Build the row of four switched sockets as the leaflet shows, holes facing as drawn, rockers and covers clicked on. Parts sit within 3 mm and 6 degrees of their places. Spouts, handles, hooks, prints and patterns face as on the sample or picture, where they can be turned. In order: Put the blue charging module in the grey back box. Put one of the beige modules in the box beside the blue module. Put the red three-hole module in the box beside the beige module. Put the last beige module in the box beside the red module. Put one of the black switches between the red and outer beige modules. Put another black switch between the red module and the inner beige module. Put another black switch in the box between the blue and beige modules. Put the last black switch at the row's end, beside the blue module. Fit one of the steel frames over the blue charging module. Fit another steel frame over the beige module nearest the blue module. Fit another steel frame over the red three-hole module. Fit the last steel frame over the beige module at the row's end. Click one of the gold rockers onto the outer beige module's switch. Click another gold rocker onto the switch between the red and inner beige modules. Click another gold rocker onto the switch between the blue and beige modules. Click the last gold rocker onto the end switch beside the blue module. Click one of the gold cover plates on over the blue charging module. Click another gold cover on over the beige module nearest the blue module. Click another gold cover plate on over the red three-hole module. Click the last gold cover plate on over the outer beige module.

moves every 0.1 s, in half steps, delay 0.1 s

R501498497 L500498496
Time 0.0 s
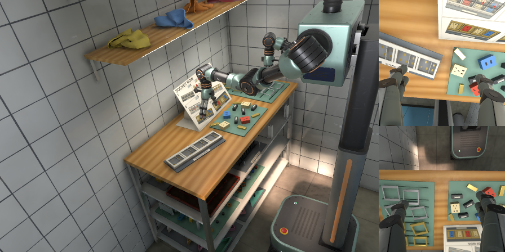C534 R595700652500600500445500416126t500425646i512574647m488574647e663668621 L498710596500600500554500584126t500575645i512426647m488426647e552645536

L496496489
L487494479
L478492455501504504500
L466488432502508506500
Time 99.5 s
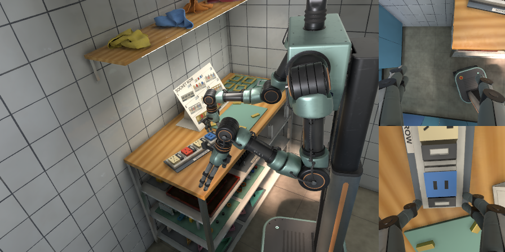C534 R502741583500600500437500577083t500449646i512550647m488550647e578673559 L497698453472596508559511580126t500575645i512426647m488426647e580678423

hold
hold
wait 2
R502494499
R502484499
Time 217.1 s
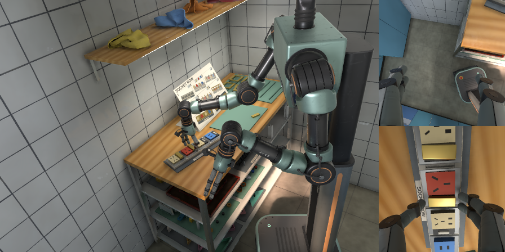C534 R468739555500600500437500577063t500459646i512540647m488540647e547666551 L499698444471596503545511589126t500575645i512426647m488426647e586678429

hold
R503490501
R505476502
R516468519500502500500
R534464547500508500500
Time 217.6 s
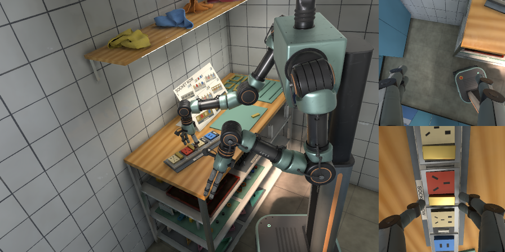C534 R468737555500600500437500577064t500459646i512540647m488540647e547667551 L498698444471596503545511589126t500575645i512426647m488426647e586678429

R551472572500520500500
R561482588500538500500
R562494591499552498500
R562498591499560498500
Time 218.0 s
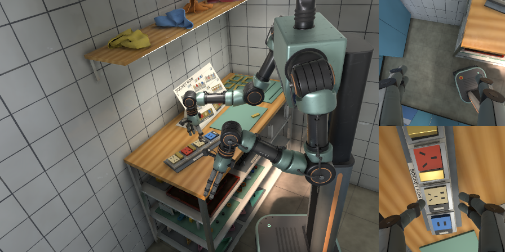C534 R477731568499600500449499586064t500459646i512540647m488540647e557672559 L499698444471596503545511589126t500575645i512426647m488426647e586678429

R563500593500566500500
R563500593500566500500
R563498593500566500500
R565498592500568500500
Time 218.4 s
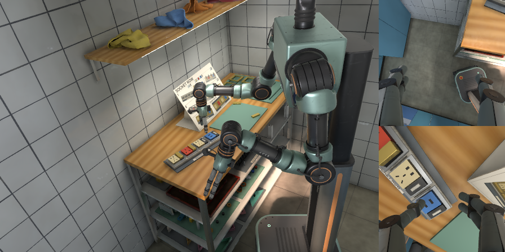C534 R490731588499600500493500600064t500459646i512540647m488540647e569674576 L498698444471596503545511589126t500575645i512426647m488426647e586678429

R565500592500568500500
R563500593500566500500
R562498590500564500500
R562498590500566500500
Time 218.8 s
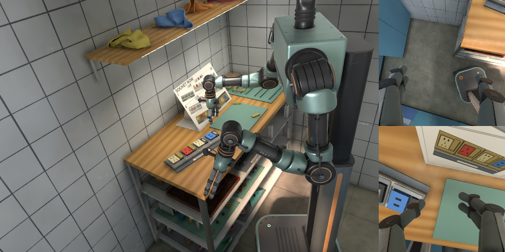C534 R504731608499600500541500591064t500459646i512540647m488540647e582669594 L499698444471596503545511589126t500575645i512426647m488426647e586678429

R562498590500566500500
R565498592500568500500
R564498589500566500500
R564500591500566500500
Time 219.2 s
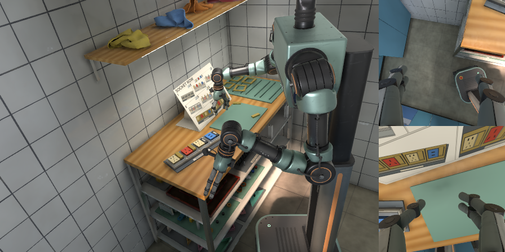C534 R517731627499600500579500561064t500459646i512540647m488540647e594658610 L499698444471596503545511589126t500575645i512426647m488426647e586678429

R562498590500564500500
R562498590500566500500
R562500590500566500500
R564502589500562500500
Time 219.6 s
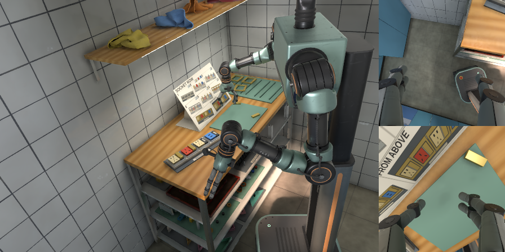C534 R530731647499600500599501517064t500459646i512540647m488540647e600644621 L499698444471596503545511589126t500575645i512426647m488426647e585678429

R559508584500552500500
R554518575500536500500
R539524555500518500500
R523526530
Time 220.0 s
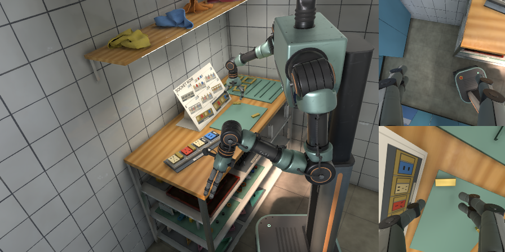C534 R542734666499600499598501479064t500459646i512540647m488540647e601639624 L499698444471596503545511589126t500575645i512426647m488426647e585678429

R512522513502502499500
R505516502
R504508499
hold
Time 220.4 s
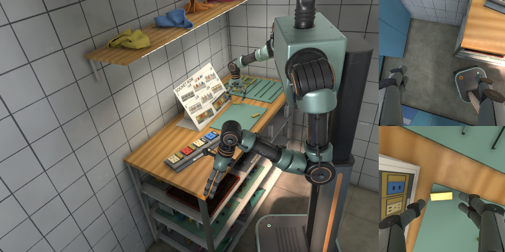C534 R545739670500600500597500476064t500459646i512540647m488540647e598643622 L498698444471596503545511589126t500575645i512426647m488426647e585678429

hold
hold
hold
hold
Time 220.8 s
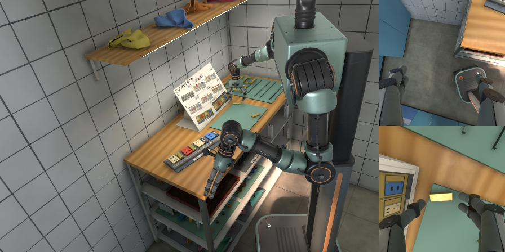C534 R546740670500600500597500476064t500459646i512540647m488540647e597644622 L499698444471596503545511589126t500575645i512426647m488426647e585678429

R501496497
hold
R501496497
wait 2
R501506497500498500500
R502514499500496500500
R503520497
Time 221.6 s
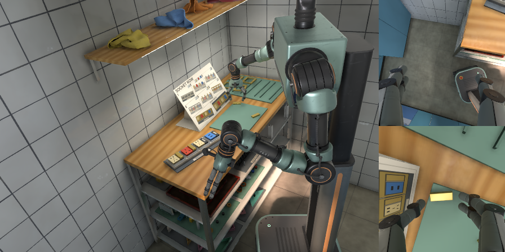C534 R545740670500600500597500476064t500459646i512540647m488540647e597644622 L499698444471596503545511589126t500575645i512426647m488426647e585678429

R501522497502498499500
R502520499
R501516497
R501508497500500500500
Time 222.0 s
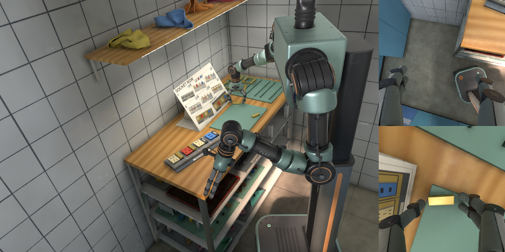C534 R546745670500600500598500478064t500459646i512540647m488540647e594648619 L499698444471596503545511589126t500575645i512426647m488426647e585678429

hold
hold
Rt500504500i500496500m500496500
Rt500505500i500495500m500495500
Rt500505500
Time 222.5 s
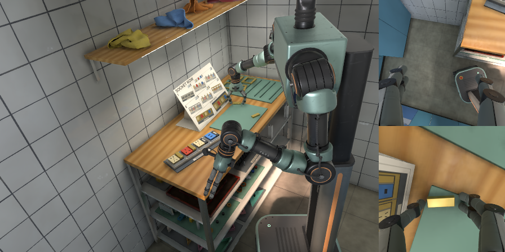C534 R546746670500600500598500478064t500459646i512540647m488540647e592649619 L499698444471596503545511589126t500575645i512426647m488426647e585678429

Rt500505500i500495500m500495500
Rt500501500i500499500m500499500
Rt500512498i500491499m500491499
Rt500523493i500482496m500482496
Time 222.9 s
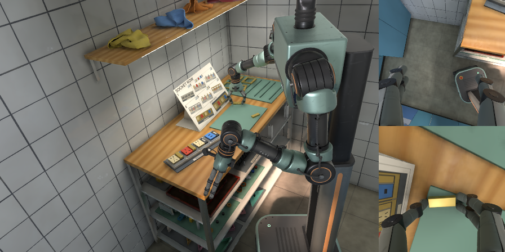C534 R546746670500600500598500478053t500465646i512536647m488535647e592649619 L499698444471596503545511589126t500575645i512426647m488426647e585678429

Rt500527491i500478495m500478495
Rt500520494i500483496m500483496
Rt500516496i500486497m500486497
R502494499t500512497i500489498m500489498
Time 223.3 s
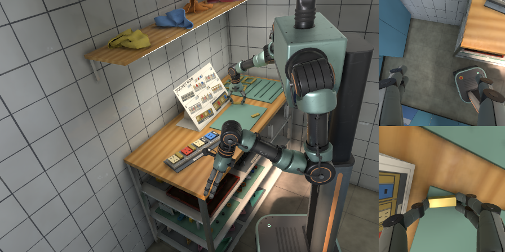C534 R546746670500600500598500478048t500468645i512534646m488533646e592649619 L499698444471596503545511589126t500575645i512426647m488426647e585678429

R502482499t500509499i500491499m500491499
R500464496t500507499i500493499m500493499
R492442480500492500500
R482428460500482500500i500494499m500494499
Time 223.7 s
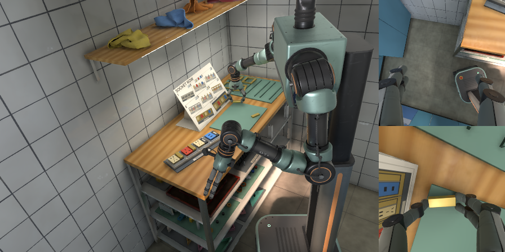C534 R545742670500600500598500478049t500467645i512533646m488533647e595647620 L498698444471596503545511589126t500575645i512426647m488426647e585678429

R468440435500462500500t500507499i500495499
R456462416498444501500m500495499
R450480412498436501500
R448492413500432500500
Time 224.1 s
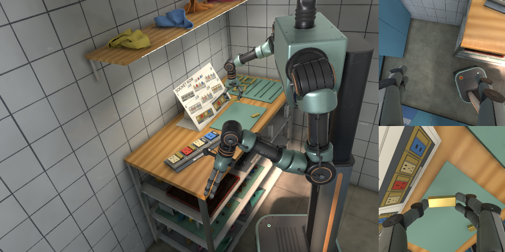C534 R537731655500600500599500510049t500467646i512533646m488533647e602638625 L499698444470595503545511589126t500575645i512426647m488426647e585678429

R447496411500430500500
R448498409498430501500
R450498408498430501500t500508498i500494499m500494499
R451498410500430500500
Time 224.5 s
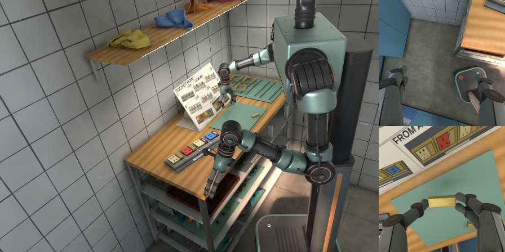C534 R526731637500600500582500557049t500467646i512533646m488533646e600647619 L499698444471596503545511589126t500575645i512426647m488426647e585678429

R448498409500430500500
R449498410500430500500
R449498410498430501500t500509498i500493499m500493499
R450496412498432501500
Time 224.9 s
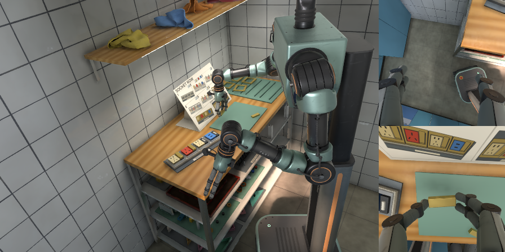C534 R515731618501600500543500590049t500467645i512533646m488533646e593661607 L499698444471596503545511589126t500575645i512426647m488426647e585678429

R449498410501430502500m500492499
R449498410501430502500
R451498410500430500500
R451498410500430500500
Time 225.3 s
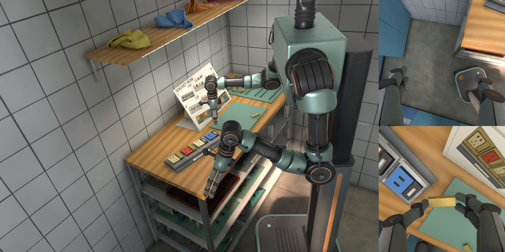C534 R503731600500600500494500600049t500467645i512533646m488533647e584671591 L499698444471596503545511589126t500575645i512426647m488426647e586678429

R448498409500428500500
R450498412500434500500
R451498414501446502500
R456498423501464502500
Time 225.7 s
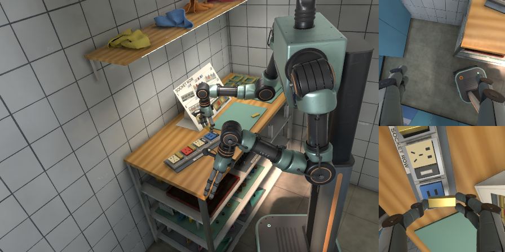C534 R492731581500600500447500585049t500467645i512533646m488533647e572675572 L499698444471596503545511589126t500575645i512426647m488426647e586678429

R468498442500482500500
R481498462500492500500
R489500478
R495498487
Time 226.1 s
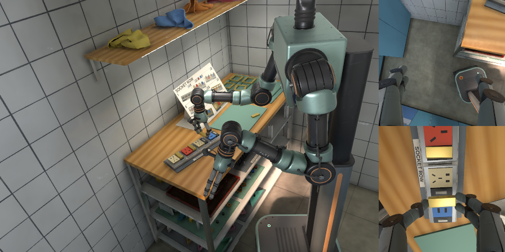C534 R486731569500600500436500577049t500467645i512533646m488533647e565675561 L498698444471596503545511589126t500575645i512426647m488426647e586678429

R499498496
hold
Rt500508499m500493499
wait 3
R503498501i500494499m500494499
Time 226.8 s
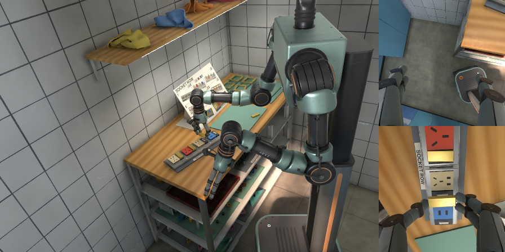C534 R485731568500600500436500577049t500467646i512533646m488533647e564675559 L499698444471596503545511589126t500575645i512426647m488426647e586678429

R503500503
Rt500507498i500495499
hold
Rt500507499m500495499
Rt500509499i500494499m500494499
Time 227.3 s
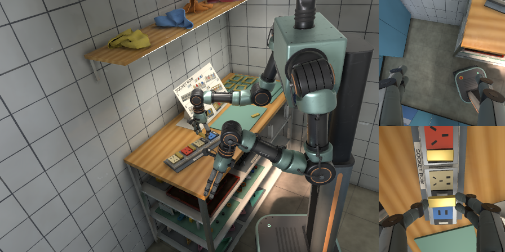C534 R485731569500600500436500577049t500467645i512533646m488533647e564675559 L499698444471596503545511589126t500575645i512426647m488426647e586678429

R502502499500502500500t500511498i500492499m500492499
R502510499500504500500
R502516499500504500500t500510498
R500516500t500509498i500493499m500493499
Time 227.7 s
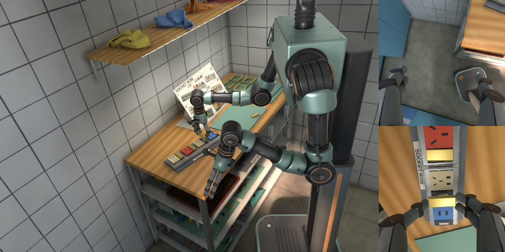C534 R485732569500600500437500578049t500467645i512533646m488533647e564675559 L499698444471596503545511589126t500575645i512426647m488426647e586678429

R500514500t500508499i500494499m500494499
R502514499t500507499
R504514499i500495500
R502514499t500506499m500495499
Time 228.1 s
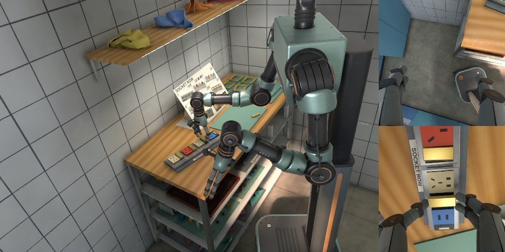C534 R485736569500600500438500578049t500467646i512533646m488533647e564675559 L499698444471596503545511589126t500575645i512426647m488426647e586678429

R502510499
Ri500495499
hold
hold
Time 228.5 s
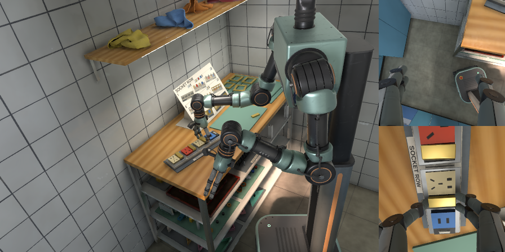C534 R485738569500600500438500578050t500467646i512534647m488533647e564675559 L499698444471596503545511589126t500575645i512426647m488426647e586678429

Rt500503500i500498500m500498500
Rt500501500i500500501m500500501
Rt500498500i500502500m500502500
Rt500497500i500503500m500503500
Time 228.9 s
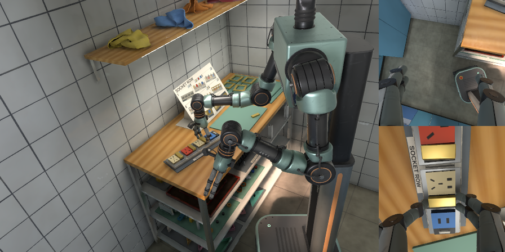C534 R485738569500600500438500578051t500466646i512535647m488534647e564675559 L499698444471596503545511589126t500575645i512426647m488426647e586678429

Rt500496500i500504500m500504500
Rt500495500i500504500m500504500
hold
hold
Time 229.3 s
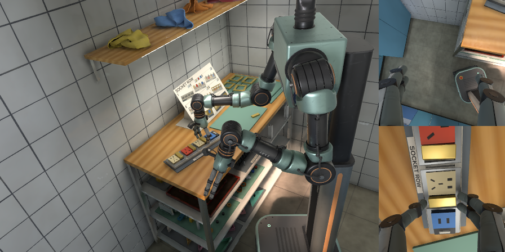C534 R485738569500600500438500578059t500462646i512538647m488538647e564675559 L499698444471596503545511589126t500575645i512426647m488426647e586678429

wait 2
R503494501
R503486501
R500480504
R493482509500498500500
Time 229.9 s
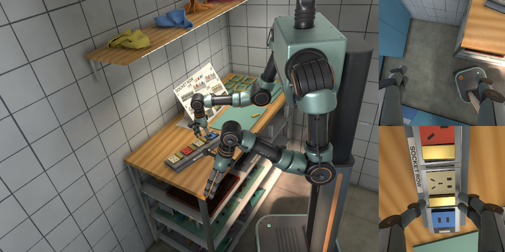C534 R485737569500600500438500578062t500460646i512539647m488539647e564675559 L499698444471596503545511589126t500575645i512426647m488426647e586678429

R484488519
R478494530500498500500
R475498534
R481500527
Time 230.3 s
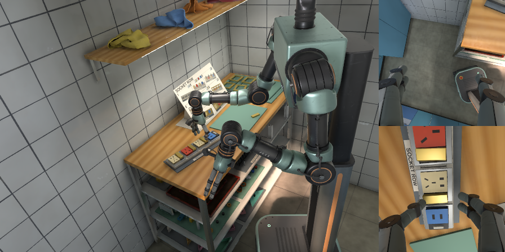C534 R482735573500600500437500578062t500460646i512539647m488539647e561673562 L499698444471596503545511589126t500575645i512426647m488426647e586678429

R489504515
R496506506
R500510500
R504516499
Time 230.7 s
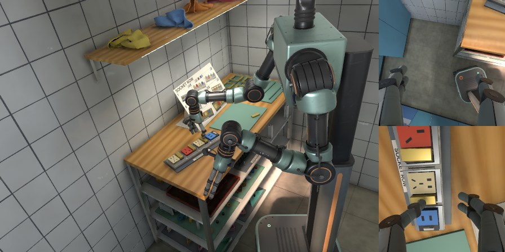C534 R479736577500600500437500577062t500460646i512539647m488539647e557671565 L498698444471596503545511589126t500575645i512426647m488426647e586678429

R504522499
R504528499
R504530499
R504530499
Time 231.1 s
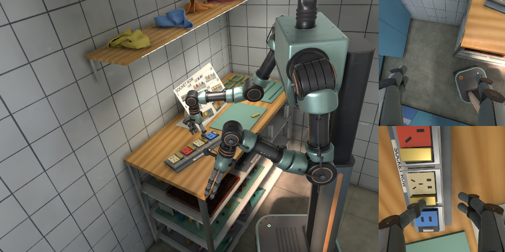C534 R479737577501600499436501577061t500460645i512539647m488539647e556671566 L499698443470595503545511589126t500575645i512426647m488426647e586678429

R504524499
R504512499t500499502
R504502499
R504492499
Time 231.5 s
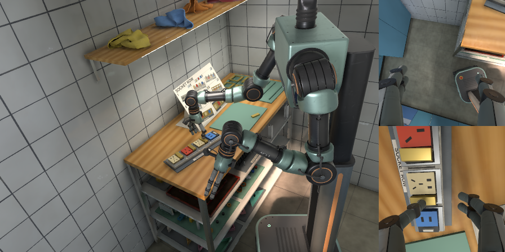C534 R479737577502600498436502577062t500460645i512539647m488539647e555671566 L499698444470595503545511589126t500575645i512426647m488426647e586678429

R509490494
R514488488
R523492478
R529496465t500501499
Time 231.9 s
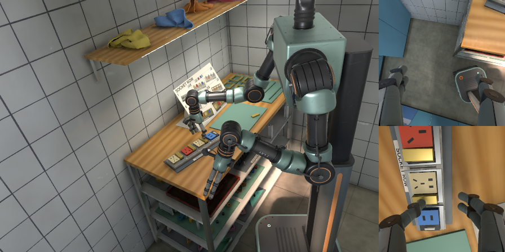C534 R479735576501600500437501577063t500459646i512539647m488539647e558672565 L498698444471596503545511589126t500575645i512426647m488426647e586678429

R529502465
R521508477
R510514487
R505520496
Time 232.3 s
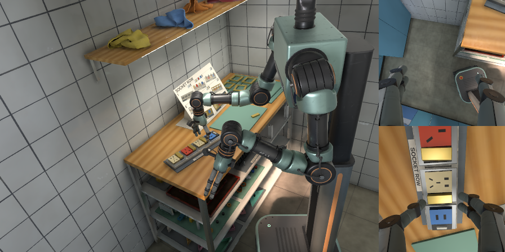C534 R485736569500600500437500577062t500460645i512539647m488539647e563675560 L499698444471595503545511589126t500575645i512426647m488426647e586678429

R502516499
R503508501
hold
hold
